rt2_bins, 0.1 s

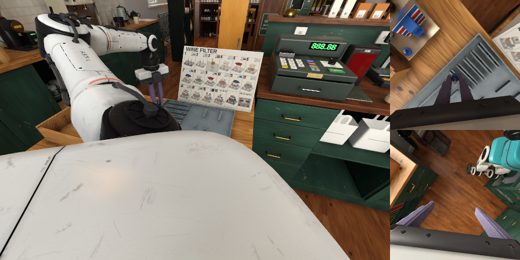R 360 -421 419, 0 0 -100, 0 100 0, 128. L 62 758 98, 1 0 -100, 91 41 1, 21. Base. Head 77 41. Camera 88 82 506, 16 73 -66, 98 -22 0

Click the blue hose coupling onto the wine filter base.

0 128 128 128 128 128 128 0 108 131 129 126 127 136 255 128 128 128 128 128
